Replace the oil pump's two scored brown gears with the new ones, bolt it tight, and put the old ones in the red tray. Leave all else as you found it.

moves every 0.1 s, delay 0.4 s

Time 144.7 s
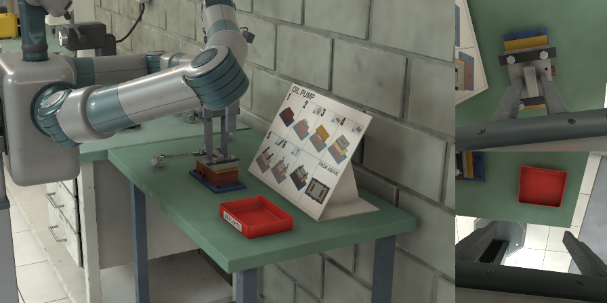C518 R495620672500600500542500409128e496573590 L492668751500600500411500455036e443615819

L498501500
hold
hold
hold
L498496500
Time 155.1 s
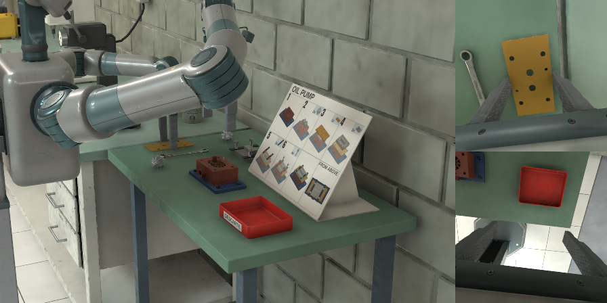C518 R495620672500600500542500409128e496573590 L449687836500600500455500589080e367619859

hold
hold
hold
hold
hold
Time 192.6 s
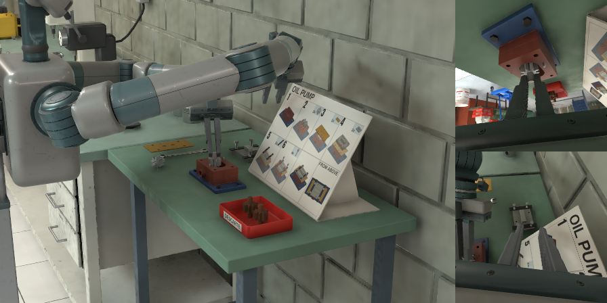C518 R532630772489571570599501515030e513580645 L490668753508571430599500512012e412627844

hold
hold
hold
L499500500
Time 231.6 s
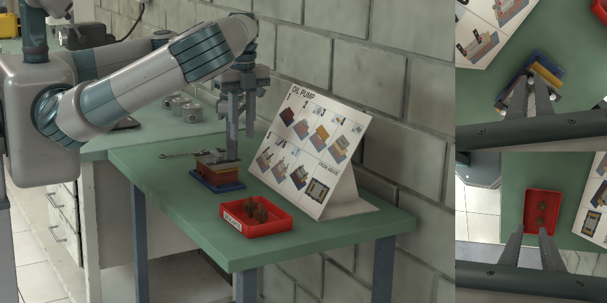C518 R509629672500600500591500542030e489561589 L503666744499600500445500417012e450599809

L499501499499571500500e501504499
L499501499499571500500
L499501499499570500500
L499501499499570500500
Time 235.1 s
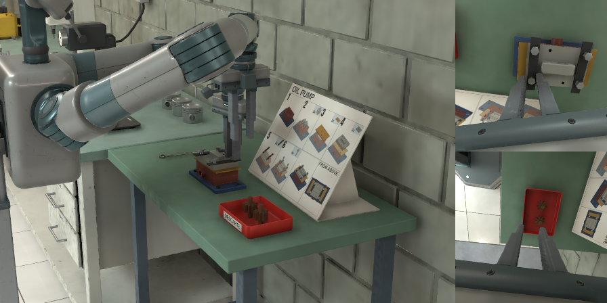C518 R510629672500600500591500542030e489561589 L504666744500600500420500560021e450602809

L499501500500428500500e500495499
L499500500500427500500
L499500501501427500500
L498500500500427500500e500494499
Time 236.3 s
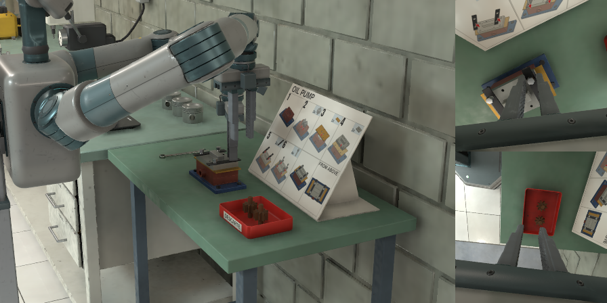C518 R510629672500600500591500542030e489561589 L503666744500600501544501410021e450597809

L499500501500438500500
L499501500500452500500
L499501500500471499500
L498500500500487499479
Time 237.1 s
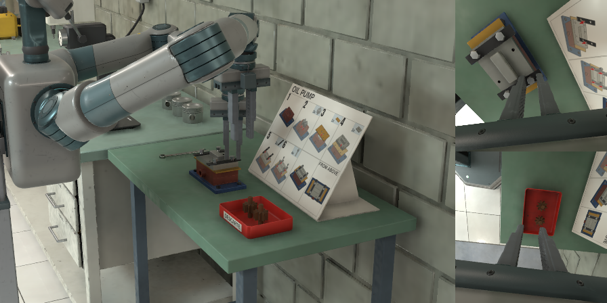C518 R510629672500600500591500542030e489561589 L503666744500600500600500507013e449593809

L499500500500533500500e501502499
L499500500500553500500
L499500500500566500500
L499500500500569500500e501506500
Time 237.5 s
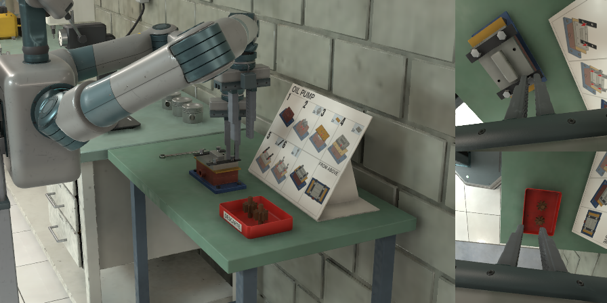C518 R510629672500600500591500542030e489561589 L503666744500600500600500505012e449593809

L499500500500570500500
L499500500500570500500
L499500500500571500500
L499500500500571500500e501506500
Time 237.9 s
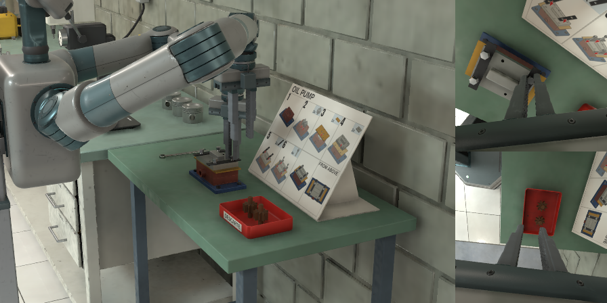C518 R510629672500600500591500542030e489561589 L503666744500600500581500441012e449595809

L499500500500571500500
L499500500500571500500
L499500500500571500500e501504499
L499500500500571500500
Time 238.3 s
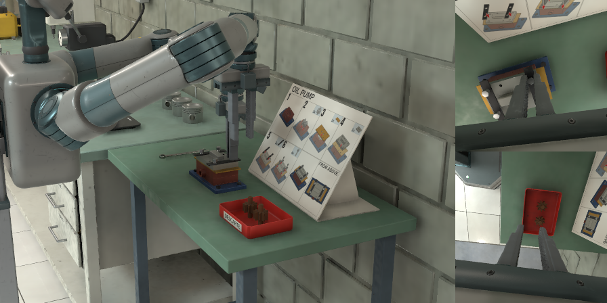C518 R510629672500600500591500542030e489561589 L503666744500600501500501400012e449598809

L499500499500570500500
L499500499500570500500
L499500499500570500500e501503499
L499500499500571500500
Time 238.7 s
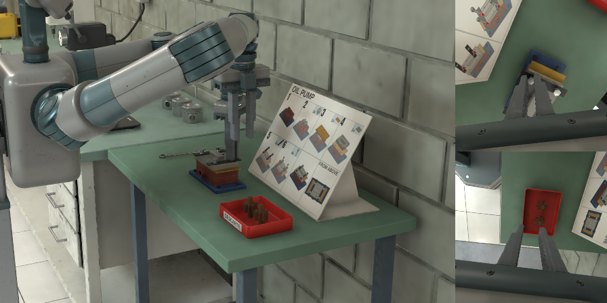C518 R509629672500600500591500542030e489561589 L503666744500600501434501425012e450599809

L499500499499571500500
L499500499499571500500
L499500499499571500500e500504501
L499500499500571500500
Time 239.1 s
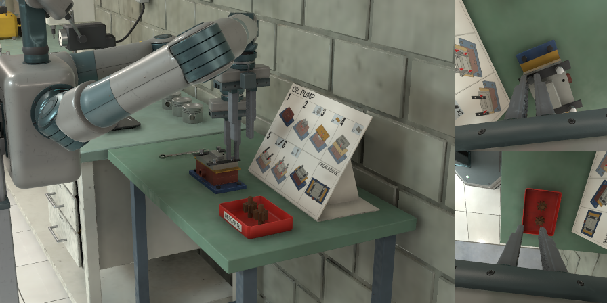C518 R510629672500600500591500542030e489561589 L503666744500600501400500498012e450601809

L498500499500571500500
L498500499499571500500
L498500499499570500500e500502500
L498500499499570500500
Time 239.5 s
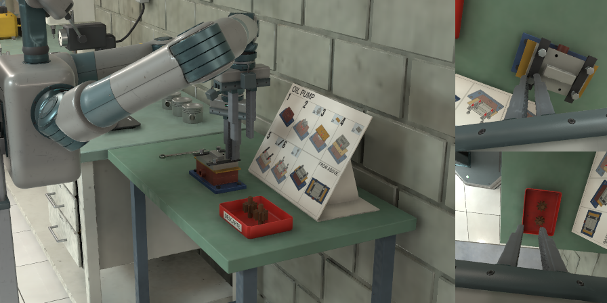C518 R510629672500600500591500542030e489560589 L504666744500600500431500573012e450603810

L498500499500564500500
L498500500500543500500
L498500500500522500500
hold
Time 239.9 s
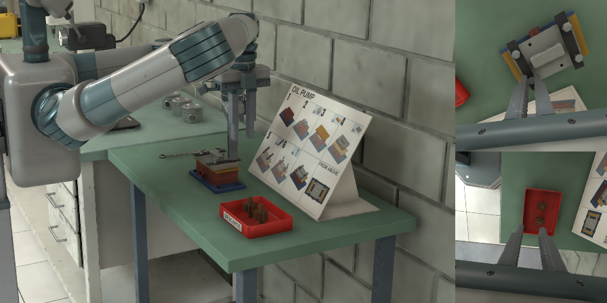C518 R510629672500600500591500542030e489561589 L504666744500600500517500598012e450604810

hold
hold
L498500500499499500510
L498500500499499500509
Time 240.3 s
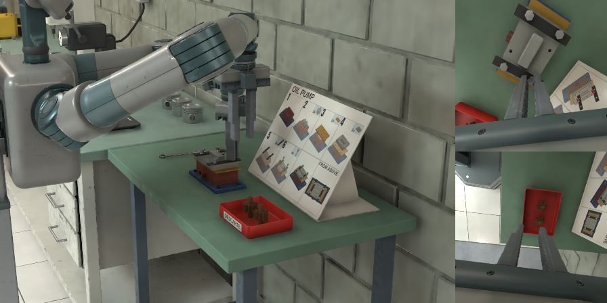C518 R510629672500600500591500542030e489561589 L504666744500600500545500590012e450605810

hold
L499501500500500500500
hold
L499501500500483500500
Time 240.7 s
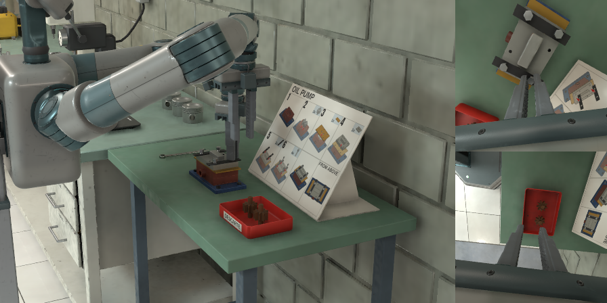C518 R510629672500600500591500542030e489561589 L503666744500600499544500590021e450605810

L499500501500460500500e500496500
L499500501500439500500
L499500501500430500500
L499501500500428500500e501495498
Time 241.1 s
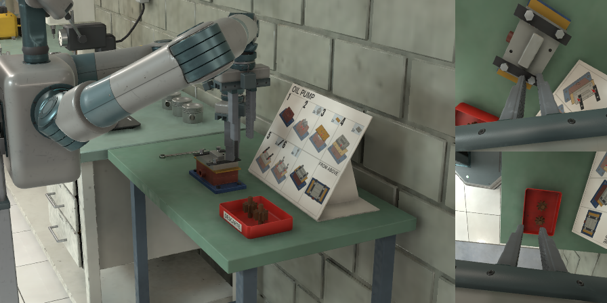C518 R510629672500600500591500542030e489561589 L503666744500600499536501593021e450605810

L499501500500428500500
L499500500500428500500
L498500500500427500500e500493499
L498500501500427500500
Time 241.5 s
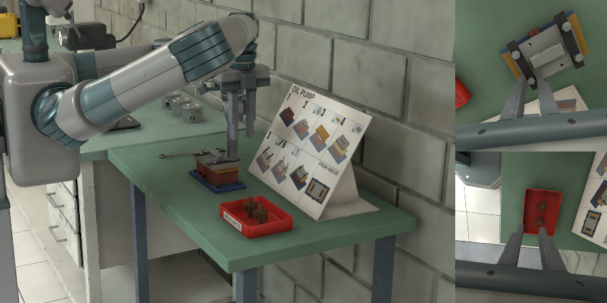C518 R509629672500600500591500542030e489560589 L504667744500600499468501595021e450604810

L498500501500427500500
L499500501500427500500
L499500500500427500500e500495499
L499500500500427501500
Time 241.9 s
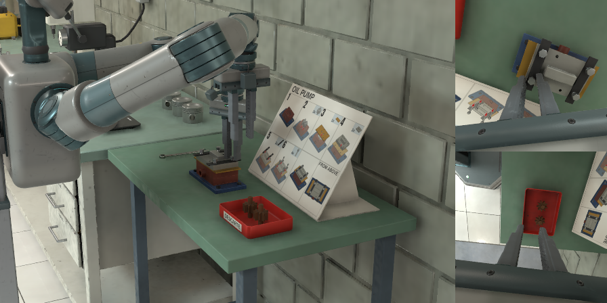C518 R509629672500600500591500542030e489561589 L503666744501600500404501528021e450602810

L498500500500428501500
L499500500500428500500e500494499
L499501501500428500500
L499501500500427500500
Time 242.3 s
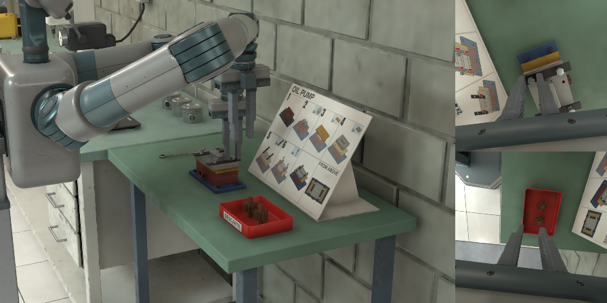C518 R510629672500600500591500542030e489561589 L503666744500600500411501455021e450600809

L498501500500427500500e499493500
L498500500500427500500
L499500501500427500500
L499500500500427500500e500492498
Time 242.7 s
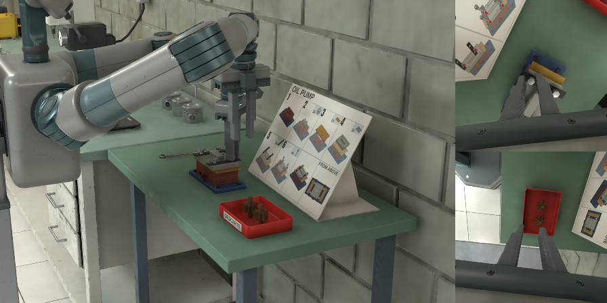C518 R509629672500600500591500542030e489561589 L503666744500600500475500403021e450599809

L499500501500427500500
L499500500500428500500
L499500500500432500500
L499500500500439500500e499491499
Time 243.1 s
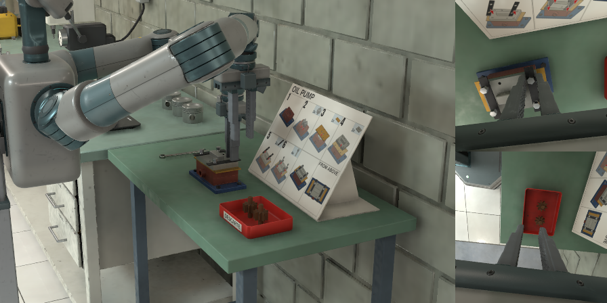C518 R509629672500600500591500542030e489561589 L503666744500600500557501418021e450597809

L499501501500455500500
L499501501500475499479
hold
hold
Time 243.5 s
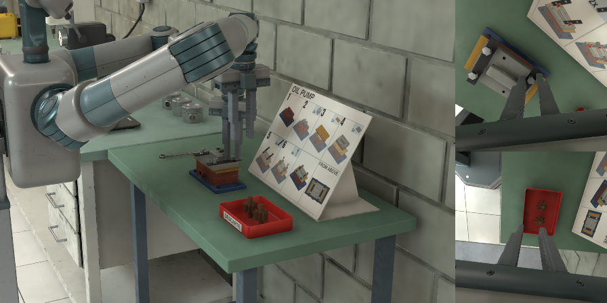C518 R510629672500600500591500542030e489561589 L503666744499600500599501485021e449594808

hold
hold
L499500500500514500500
L499500500500537500500
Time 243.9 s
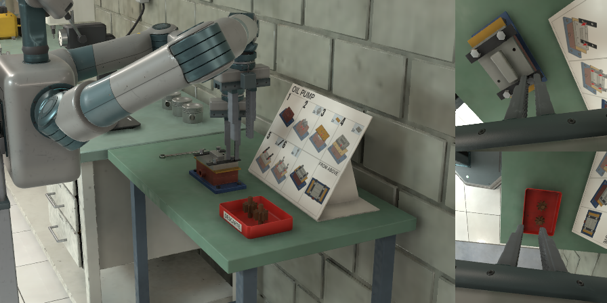C518 R509629672500600500591500542030e489561589 L503666744500600500600500507012e449593809

L499500500500557500500
L499500500500567500500
L499500500500570500500e501506500
L499500500500570500500
L499500500500571500500
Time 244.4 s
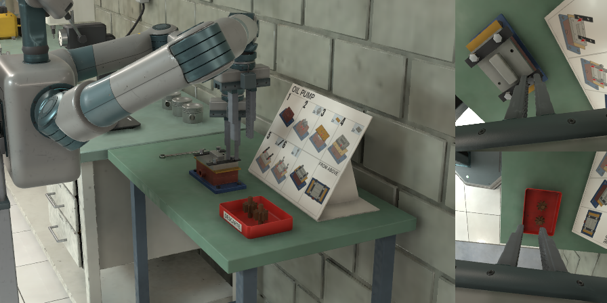C518 R509629672500600500591500542030e489561589 L503666744500600500596500474012e449594809

L499500500500571500500
L499500500500571500500e500505501
L499500500500570500500
L499500500500570500500
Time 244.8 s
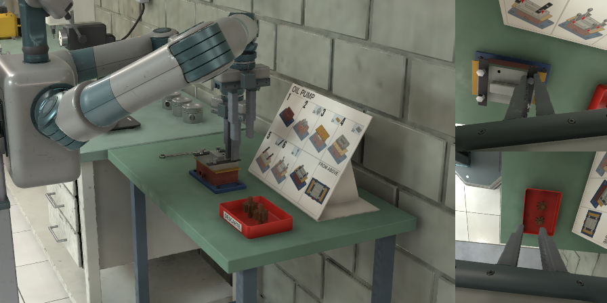C518 R509629672500600500591500542030e489561589 L503666744500600501546501411012e450597809

L499500500500570500500e500506501
L499500500500571500500
L499500499500571500500e500502500
L499500499500571500500
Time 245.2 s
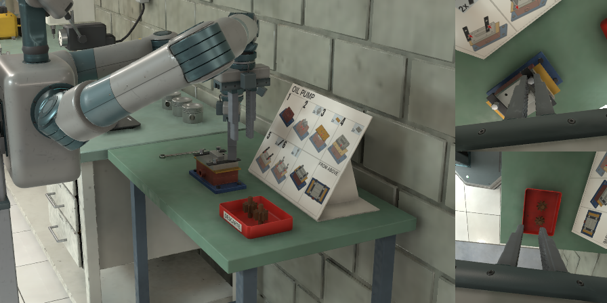C518 R509629672500600500591500542030e489561589 L503667744500600501466501406012e450599809

L499500499499571500500
L499500499499571500500
L499500499499571500500e500505501
L499500499500570500500
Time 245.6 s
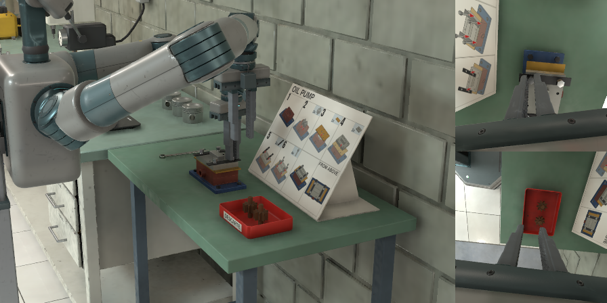C518 R510629672500600500591500542030e489561589 L503667744500600501408501462012e450600809

L499500499500570500500
L499500499500571500500e500502500
L498500499499571500500
L498500499499571500500
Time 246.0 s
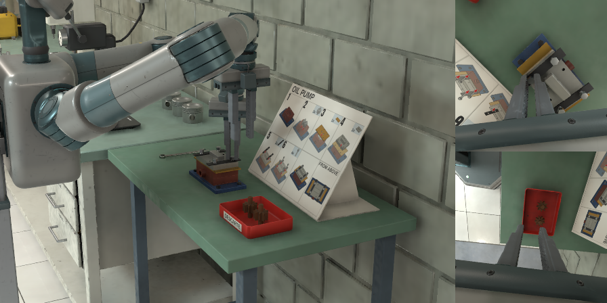C518 R510629672500600500591500542030e489561589 L504667744500600500406500533012e450602810

L498500499499570500500
L498500499499571500500e500501500
L498500499500560500500
L498500500500539500500
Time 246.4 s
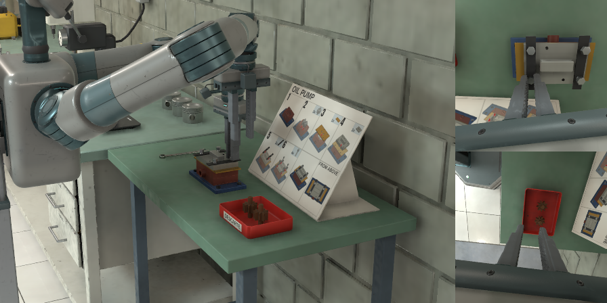C518 R510629672500600500591500542030e489561589 L504667744500600500461500592012e450604810

hold
hold
hold
hold
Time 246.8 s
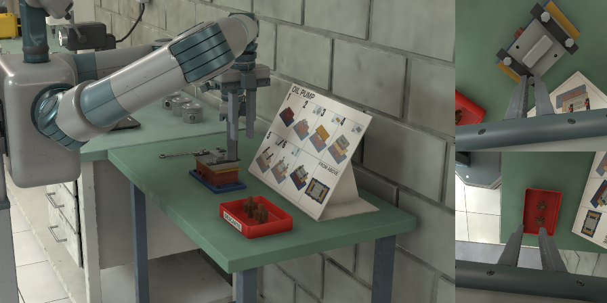C518 R510629672500600500591500542030e489561589 L504667744500600500536500593012e450604810

L498500500500500500510
L498500500500500500509
hold
hold
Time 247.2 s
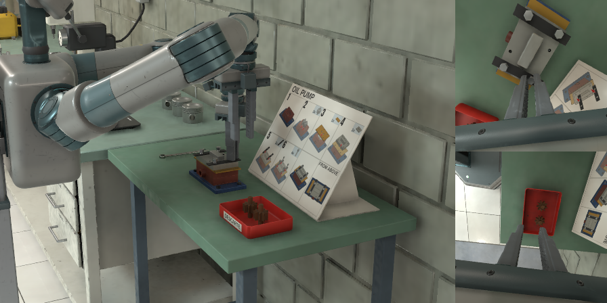C518 R510629672500600500591500542030e489561589 L504667744500600500544500590012e450604810

L499501500500489500500
L499501500500467500500
L499501500500445500500
L499500501500432500500e499497501
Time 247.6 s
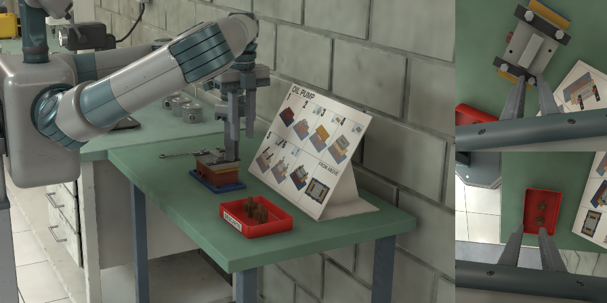C518 R509629672500600500591500542030e489561589 L503667744500600500544500590021e450604810

L499500501500428500500
L499500501500427500500
L499500500500427500500e499495501
L499501500500428500500
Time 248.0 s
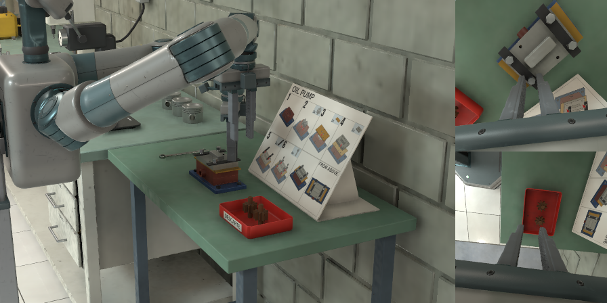C518 R510629672500600500591500542030e489561589 L503667744500600500495500600021e450604809

L499501500500428500500
L498501500500428500500e500494499
L498500500500427500500
L499500501500427500500
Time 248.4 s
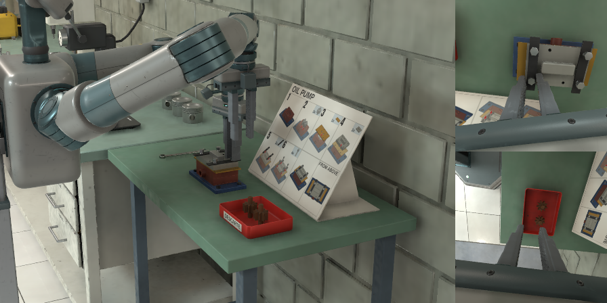C518 R510629672500600500591500542030e489561589 L504667744500600500415500553021e450603810

L499500501500427500500
L499501501500427500500e500493499
L499500500500427500500
L499500500500427500500
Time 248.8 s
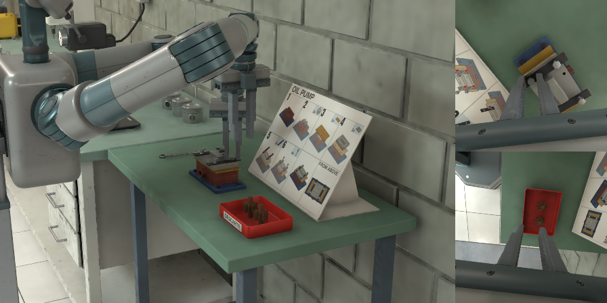C518 R510629672500600500591500542030e489561589 L503667744500600500402500481021e450601810

L498500500500428500500
L498501501500428501500
L498501500500428501500e501493497
L499501500500427500500
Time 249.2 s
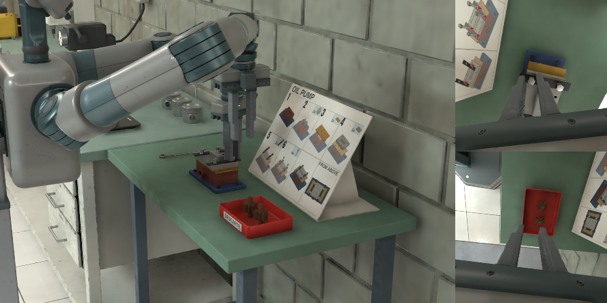C518 R510629672500600500591500542030e489561589 L504667744500600500450500413021e450599809

L499500500500427500500
L499500500500427500500
L498500501500427500500e499493500
L499501501500430500500
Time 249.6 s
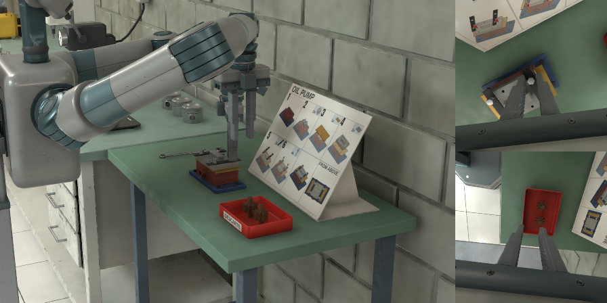C518 R510629672500600500591500542030e489561589 L503667744499600500532501405021e450597809

L499500500500437500500
L499500500500450500500e498493501
L499500500500469499500
L499500501500486499479
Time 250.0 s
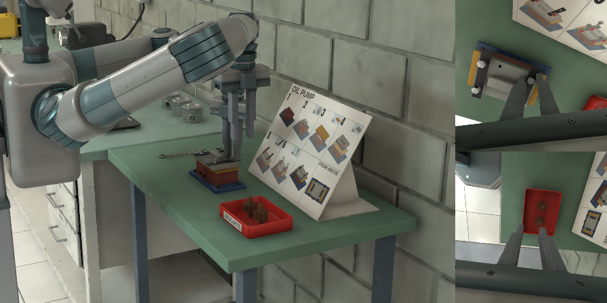C518 R510629672500600500591500542030e489561589 L503667744499600500596501471021e449595809

hold
hold
hold
L499500500500509500500
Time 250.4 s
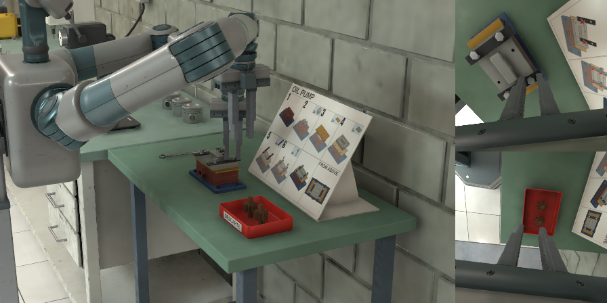C518 R510629672500600500591500542030e489561589 L503667744500600500600500507012e449593809

L499500500500530500500
L499501500500551500500
L499501501500565500500e501506500
L499501501500569500500
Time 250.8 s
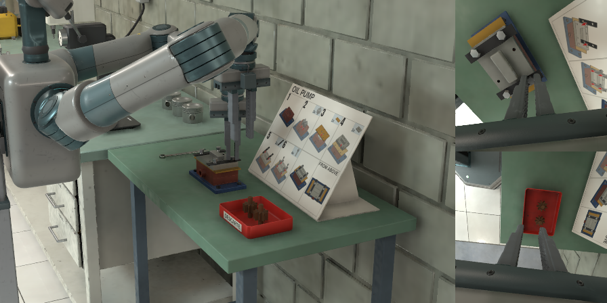C518 R510629672500600500591500542030e489561589 L503667744500600500600500502012e449593809

L499501501500570500500
L499501501500570500500
L499501500500571500500e500506501
L499501500500571500500
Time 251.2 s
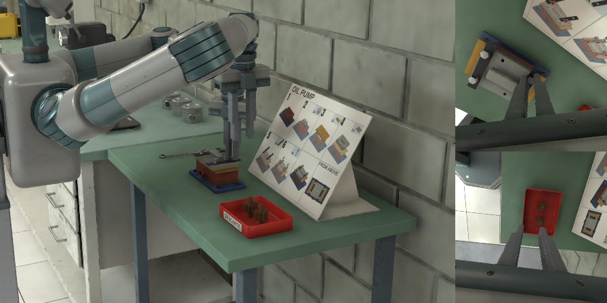C518 R509629672500600500591500542030e489561589 L503667744500600500582500442012e449596809

L499501500500571500500
L500501500500571500500e501504499
L500501500500571500500
L500501500500570500500
